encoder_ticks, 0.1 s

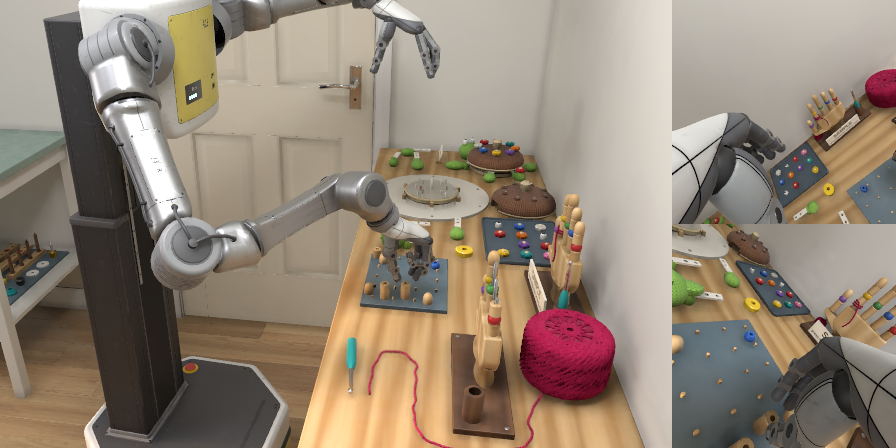R joints 27 35 -44 109 30 -65 23, 608 -131 69, 0 0 -100, 83 56 0, 22, tips 15 32 134, 26 70 136, 7 70 136, -11 44 71. L joints 85 54 -61 135 67 -99 95, 556 86 440, 0 0 -100, -100 0 0, 104, tips 9 10 133, 25 -112 135, 6 -113 135, -11 -113 131. Torso joints 817. Base. Camera 720 -1289 731, -20 88 -43, 98 22 0
2353,2447,1543,3283,2391,1313,2312,22,15,32,134,26,70,136,7,70,136,-11,44,71,3018,2665,1358,3583,2806,920,3128,104,9,10,133,25,-112,135,6,-113,135,-11,-113,131,817,0,0,2048

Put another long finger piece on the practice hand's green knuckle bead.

2342,2438,1536,3259,2377,1338,2304,22,15,31,134,26,70,135,7,69,135,-11,44,71,3018,2665,1358,3583,2807,920,3128,104,9,10,133,25,-112,135,6,-113,135,-11,-113,131,817,0,0,2048
